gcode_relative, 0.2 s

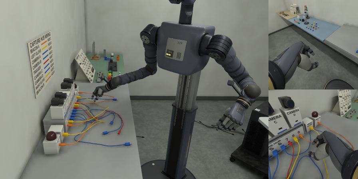R 317 -505 80, 58 -15 -80, -26 -96 -1, 16, tips 15 25 125, 15 68 126, 7 43 74, -10 40 66, -21 39 59. L 265 371 241, 19 -49 -85, -93 -36 0, 17, tips 15 -24 124, 15 -69 126, 6 -43 74, -9 -40 66, -21 -39 60. Base. Camera 1180 630 776, -69 -60 -40, -67 74 5

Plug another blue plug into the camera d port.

T1 G91 G1 X3.2 Y49.0 Z-6.5 A0.6 B-0.4 C9.6 S15.8
T2 G91 G1 X0.0 Y0.0 Z0.0 A0.0 B0.0 C0.0 S17.0
